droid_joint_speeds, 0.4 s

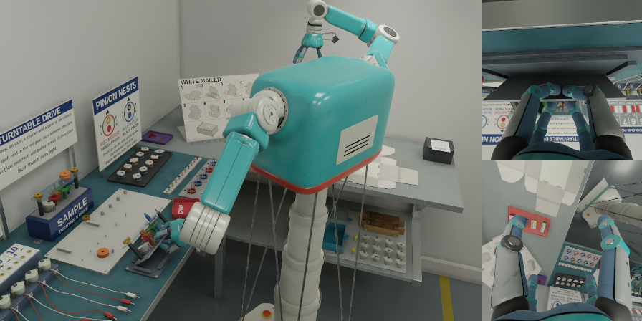R joints 58 88 -27 120 110 -109 -39, 340 -375 443, 1 1 -100, 0 100 1, 126, tips 0 -73 123, 72 0 123, 0 72 123, -72 0 123. L joints -27 57 -40 124 -38 -62 55, 243 422 44, 71 34 -62, -70 47 -54, 12, tips 0 11 121, 11 0 122, 0 -14 122, -13 0 122. Torso joints 562. Base. Camera -705 1066 925, 62 -64 -46, -70 -71 5

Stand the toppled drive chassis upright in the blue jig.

[0.00, 0.00, 0.00, 0.00, 0.00, 0.00, 0.00, 0.00, 0.000, 0.000, 0.000, 0.000, 0.000, 0.000, 0.000, 0.000, 0.000, 0.000, 0.000, 0.000, -0.02, 0.01, 0.01, 0.04, 0.00, -0.02, -0.01, 0.91, 0.000, 0.000, 0.000, 0.000, 0.000, 0.000, 0.000, 0.000, 0.000, 0.000, 0.000, 0.000, 0.000, 0.000, 0.000, 0.000]
